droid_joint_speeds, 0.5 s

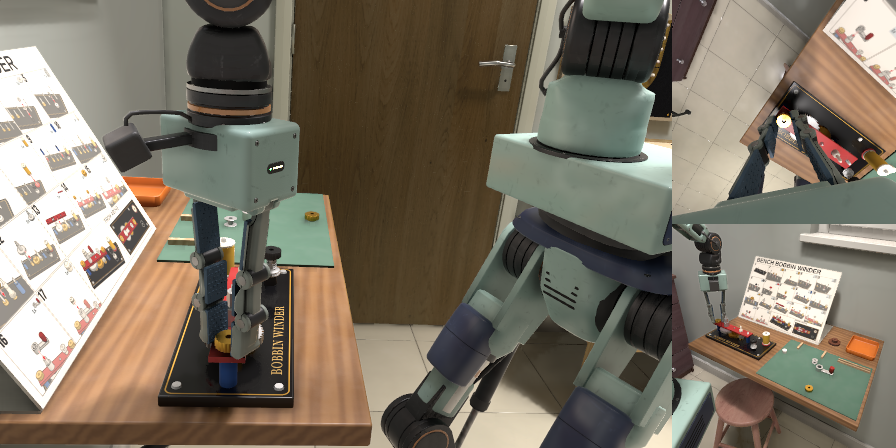R joints -38 50 -43 95 41 52 132, 554 78 874, 0 0 -100, 46 -89 0, 25. Torso joints 360. Base. Camera 689 492 1137, -46 -81 -35, -88 47 7

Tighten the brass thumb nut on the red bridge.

[-0.10, 0.08, -0.17, 0.01, 0.18, 0.07, 0.84, 0.86, 0.000, 0.000, 0.000, 0.000]
